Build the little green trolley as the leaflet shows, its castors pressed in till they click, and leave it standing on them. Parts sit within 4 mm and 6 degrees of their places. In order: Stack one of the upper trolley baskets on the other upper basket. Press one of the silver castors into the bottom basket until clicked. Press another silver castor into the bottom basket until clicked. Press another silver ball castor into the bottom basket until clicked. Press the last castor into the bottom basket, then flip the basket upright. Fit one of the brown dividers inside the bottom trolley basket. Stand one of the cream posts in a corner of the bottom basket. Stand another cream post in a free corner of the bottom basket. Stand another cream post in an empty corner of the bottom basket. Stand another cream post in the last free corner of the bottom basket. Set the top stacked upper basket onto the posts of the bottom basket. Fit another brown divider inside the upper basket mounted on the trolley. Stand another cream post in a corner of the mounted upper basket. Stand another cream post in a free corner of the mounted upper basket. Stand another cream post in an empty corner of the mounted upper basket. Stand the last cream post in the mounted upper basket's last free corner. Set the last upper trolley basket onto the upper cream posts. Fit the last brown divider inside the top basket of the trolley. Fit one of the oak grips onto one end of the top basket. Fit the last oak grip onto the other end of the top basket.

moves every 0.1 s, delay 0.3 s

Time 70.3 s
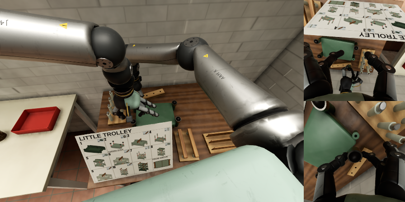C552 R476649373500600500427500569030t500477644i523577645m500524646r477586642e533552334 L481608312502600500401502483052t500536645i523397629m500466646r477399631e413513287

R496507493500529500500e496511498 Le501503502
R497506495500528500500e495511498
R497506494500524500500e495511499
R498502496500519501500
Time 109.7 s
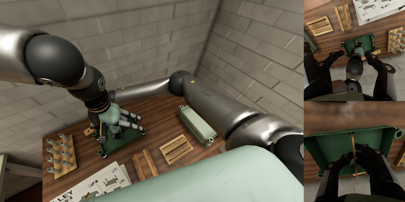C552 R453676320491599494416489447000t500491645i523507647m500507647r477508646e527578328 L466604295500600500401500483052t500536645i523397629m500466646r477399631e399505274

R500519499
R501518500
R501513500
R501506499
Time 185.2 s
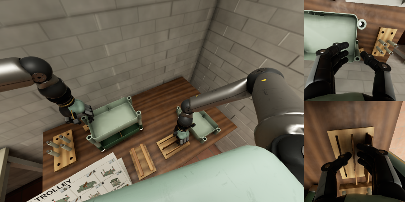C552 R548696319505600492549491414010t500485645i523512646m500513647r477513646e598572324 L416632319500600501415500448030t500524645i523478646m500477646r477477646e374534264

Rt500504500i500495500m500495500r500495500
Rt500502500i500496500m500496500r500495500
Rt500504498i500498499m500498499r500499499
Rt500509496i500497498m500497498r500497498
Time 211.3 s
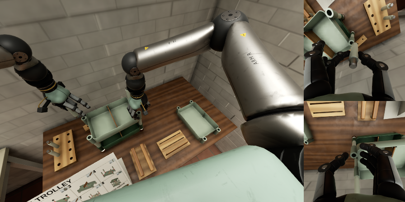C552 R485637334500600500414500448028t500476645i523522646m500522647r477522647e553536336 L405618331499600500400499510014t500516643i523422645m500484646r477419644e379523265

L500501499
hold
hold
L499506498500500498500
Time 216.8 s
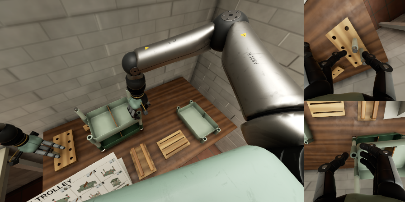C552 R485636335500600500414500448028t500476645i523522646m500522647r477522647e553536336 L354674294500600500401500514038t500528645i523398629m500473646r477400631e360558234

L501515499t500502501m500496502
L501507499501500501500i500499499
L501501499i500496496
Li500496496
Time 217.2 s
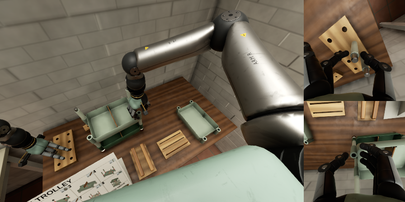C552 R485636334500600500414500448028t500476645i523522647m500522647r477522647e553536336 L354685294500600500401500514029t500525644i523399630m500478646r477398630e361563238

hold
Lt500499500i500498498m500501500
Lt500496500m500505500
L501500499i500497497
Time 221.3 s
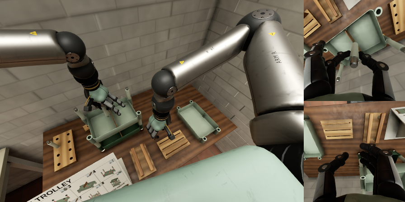C552 R510636308500600500414500448028t500476645i523522646m500522647r477522647e571535334 L450617330499600500401499511014t500517643i523423645m500485646r477413641e399519283

L548493517501499500500e545502519
L545502516e542507517
L538513513e538513515
L524520508
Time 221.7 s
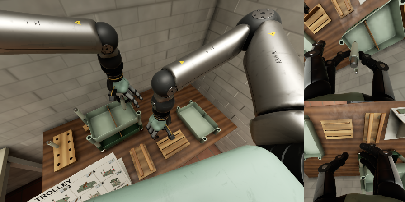C552 R510636308500600500414500448028t500476645i523522647m500522647r477522647e571535334 L474614339499600500400499510014t500517643i523423645m500485646r477413641e419517292

L509522503
L500513499
L498503498
L499499498
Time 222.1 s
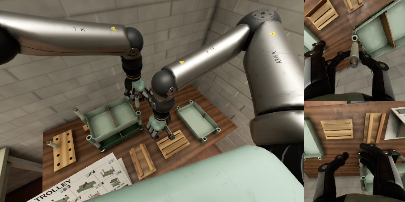C552 R510636308500600500414500448028t500476645i523522647m500522647r477522647e570534334 L483622343499600500400499510014t500517643i523423645m500485646r477413641e430523297

hold
hold
hold
L498499499
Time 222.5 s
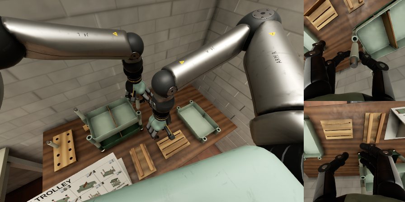C552 R510636308500600500414500448028t500476645i523522647m500522647r477522647e571535334 L483623343499600500400499510014t500517643i523423645m500485646r477413641e430524297

L497500499m500554451
hold
hold
hold
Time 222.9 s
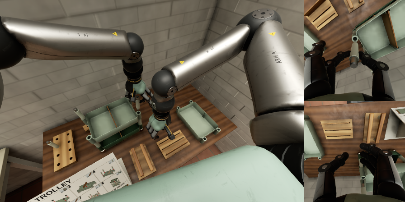C552 R510636308500600500414500448028t500476645i523522647m500522647r477522647e571535334 L483623343499600500400499510014t500517643i523423645m500485646r477413641e430524297

L499504494499500497500
L498509491499500495500
L497511493
L498510497
L500509498
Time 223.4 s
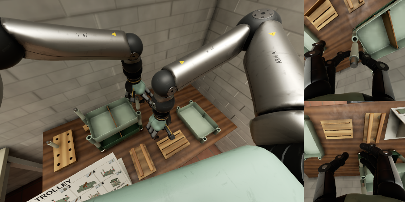C552 R510636308500600500414500448028t500476645i523522646m500522647r477522647e571535334 L482625341503600499401503510014t500517643i523423645m500485646r477413641e426525297

L500509498
L500508498
L499508499
L499508499500500499500
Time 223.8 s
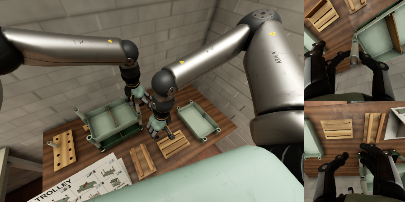C552 R510636308500600500414500448028t500476645i523522646m500522647r477522647e571535334 L482629341504600499401504510014t500517643i523423645m500485646r477413641e425528298

L499508498
hold
hold
L500501499
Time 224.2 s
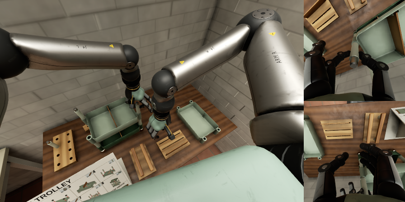C552 R510636308500600500414500448028t500476645i523522647m500522647r477522647e571535334 L482633341504600499401504510014t500517643i523423645m500485646r477413641e425531298

hold
Lt500470483m500546466
L500500498t500489496m500519492
Lt500501500m500501500
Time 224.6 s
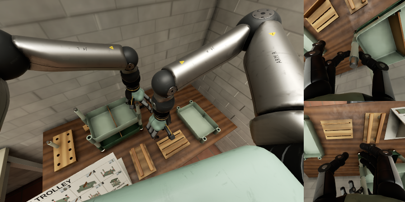C552 R510636309500600500414500448028t500476645i523522646m500522647r477522647e571535334 L482634341504600499401504510014t500517643i523423645m500485646r477413641e425531298

Lm500500501
L499500499m500500499
Lt500500499m500500499
Lt500502500m500499499
L500498498t500508501i500492496m500492500r500495496
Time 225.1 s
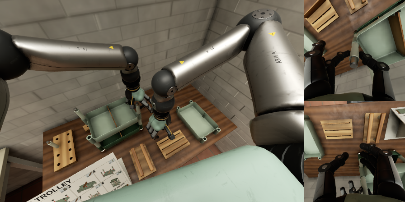C552 R510636308500600500414500448028t500476645i523522646m500522647r477522647e571535334 L482634341504600499401504510019t500519644i523423645m500483647r477413641e425531298

L500496498t500512501i500486492m500489500r500492494
L500487499t500510501i500486492m500492500r500488491
L499475499t500505501i500487491r500489492e501484496
L497463497t500500501i500489492r500492494e499476493
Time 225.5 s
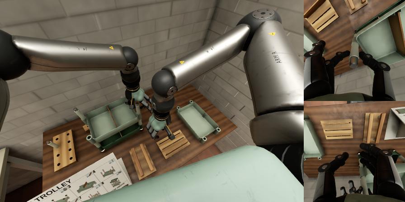C552 R510636308500600500414500448028t500476645i523522646m500522647r477522647e571535334 L482633340504600499401504510027t500523644i523419644m500478646r477411640e425531298

L494456495i500491493r500496496
L486453492t500499500i500494495r500498498
L477459487i500496497
L466474482r500496496
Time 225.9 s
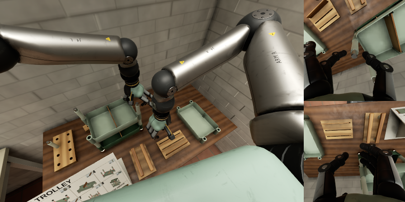C552 R510636308500600500414500448028t500476645i523522647m500522647r477522647e571535334 L481622340504600500401504510039t500529645i523403633m500473646r477399630e423522295

L457490478500500501500
L454505477e462499481
L455515478e463505482
L457521478499501500500e464510482
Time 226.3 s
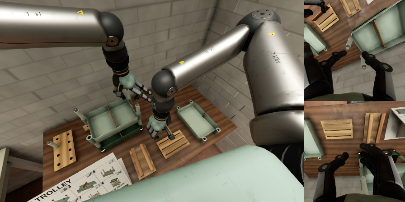C552 R510637308500600500414500448028t500476645i523522646m500522647r477522647e571535334 L470607335504600500401504510038t500528645i523397629m500473646r477400632e409515287

L458523478
L457523478
L457522480500500501500
L457521482
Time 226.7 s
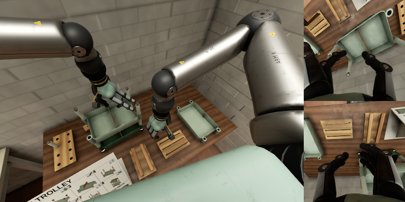C552 R510636309500600500414500448028t500476645i523522647m500522647r477522647e571535334 L448615324504600500401504511038t500528645i523397629m500473646r477400631e393518278

L457522482500501501500e474512477
L457522484e477511477
L457522486e478512477
L456522488500500501500
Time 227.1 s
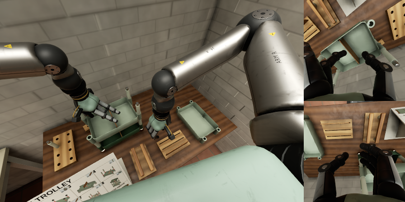C552 R510636309500600500414500448028t500476645i523522647m500522647r477522647e571535334 L429625316503600500401503511038t500528645i523397629m500473646r477400631e380524267

L455522489
L456522490e481525478
L455522492
L455522493e487523481
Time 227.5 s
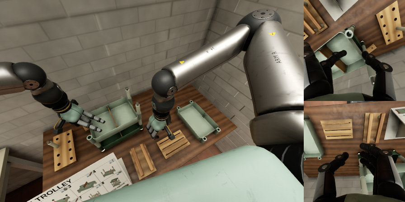C552 R510636309500600500414500448028t500476645i523522646m500522647r477522647e571535334 L412634311502600499401502512038t500528645i523397629m500473646r477400631e370530256

L455521495501501501500e489521482
L455521496
L455520498e495516491
L454521498500500501500e497518495
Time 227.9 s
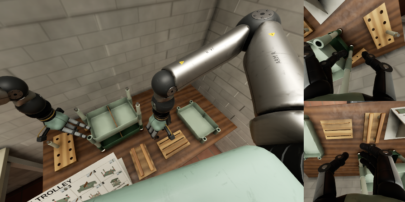C552 R510636309500600500414500448028t500476645i523522646m500522647r477522647e572535335 L389646308502600500401502512038t500528645i523397629m500473646r477400631e364541246

R501500499 L454521498
L456521498
L456521498500501502500
Re500501501 L457521498e502517506
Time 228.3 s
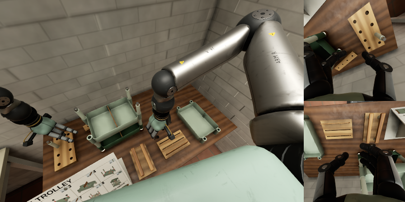C552 R510636309500600500414500448028t500476645i523522647m500522647r477522647e572534335 L371654307502600499401502513038t500528645i523397629m500473646r477400631e362547243

L461521498
L475522498
L487520499501500501500
L497511499
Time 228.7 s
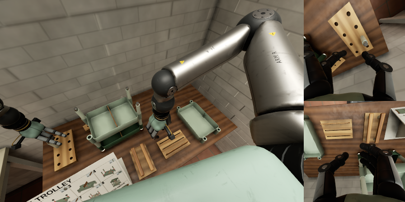C552 R510636309500600500414500448028t500476645i523522647m500522647r477522647e572535335 L352665306501600499401501514038t500528645i523397629m500473646r477400631e362554245

hold
hold
hold
hold
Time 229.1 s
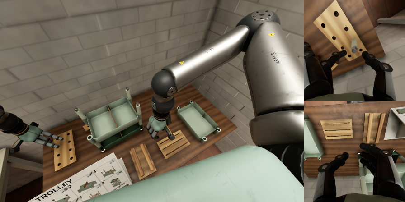C552 R510637308500600500414500448028t500476645i523522647m500522647r477522647e572535334 L346672306500600500401500514038t500528645i523397629m500473646r477400631e363557246

hold
hold
L502498500
hold
hold
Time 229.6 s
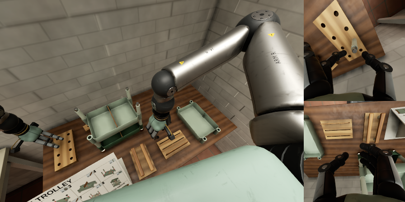C552 R510637309500600500414500448028t500476645i523522646m500522647r477522647e572535335 L346672306500600500401500514038t500528645i523397629m500473646r477400631e363557246

hold
L502508500t500497500m500503500r500497498
L502517501t500496499m500506499r500498498
L501524500t500484495i500503502m500523492r500501500
L501525501t500499500i500501500m500500501r500499499
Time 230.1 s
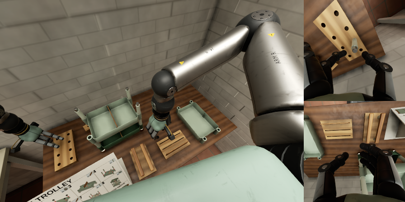C552 R510637309500600500414500448028t500476645i523522647m500522647r477522647e572535335 L346672307500600500401500514038t500528645i523397629m500473646r477400631e363558247

L501522500i500499499m500495502
L501516499t500506502m500490504
L501508499t500503501m500496501
hold
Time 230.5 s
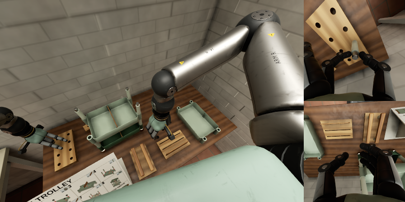C552 R510637309500600500414500448028t500476645i523522646m500522647r477522647e572535335 L347684307500600500401500514026t500523644i523399630m500479646r477398630e366565251

hold
hold
Lt500497500m500504500
L501500499t500495500m500505500
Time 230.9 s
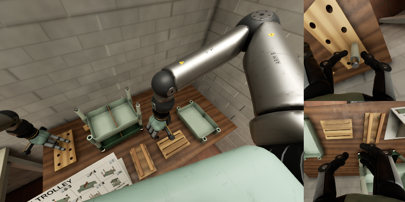C552 R510637308500600500414500448028t500476645i523522647m500522647r477522647e572535335 L346687307500600500401500513032t500525645i523397629m500476647r477398629e366566252

Lm500505500
Lt500495500m500505500
Lt500496500m500505500
Lt500496500m500505500
Lt500499500m500501500
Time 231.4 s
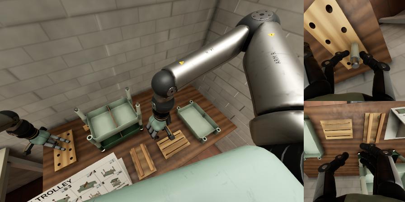C552 R510637309500600500414500448028t500476645i523522646m500522647r477522647e572535335 L346687307500600500401500513022t500521645i523397629m500481647r477398629e367566252

Lt500484493i500503503m500525488r500503502
Lt500469483i500506505m500545469r500506505
L501496499t500459472i500506505m500554451r500506505
L503485499t500461473i500506505m500552453r500506505
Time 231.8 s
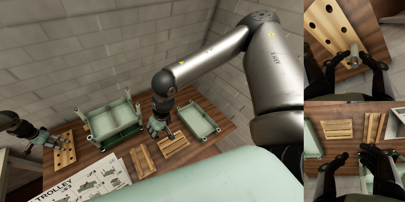C552 R510637309500600500414500448028t500476645i523522646m500522647r477522647e572535335 L346687307500600500401500513017t500519645i523398629m500484646r477399630e367566252

L507473499t500461473i500506505m500553452r500506505
L519467499t500462474i500506505r500507505e493480491
L533466498t500462475i500506504r500507504e493480490
L541465497500499500500r500506504e494481489
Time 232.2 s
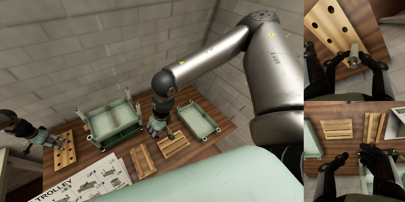C552 R510637308500600500414500448028t500476645i523522647m500522647r477522647e572535334 L348681307500600500401500514014t500516643i523405635m500485646r477406636e365563249

L542465497i500503502r500507504
L542465498i500504503r500507504
L544465498r500504502
L543465498499499500500i500501501r500503501
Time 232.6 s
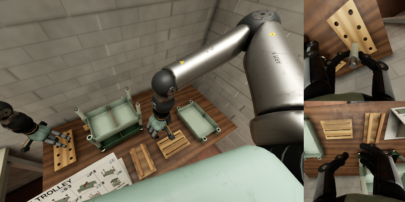C552 R510637309500600500414500448028t500476645i523522646m500522647r477522647e572535335 L366664306500600500401500513014t500516643i523411640m500485646r477415642e362554243

L544464498i500498499r500503501
L543465498500499499500
L543465497r500503501e505485510
L542465498e507478514
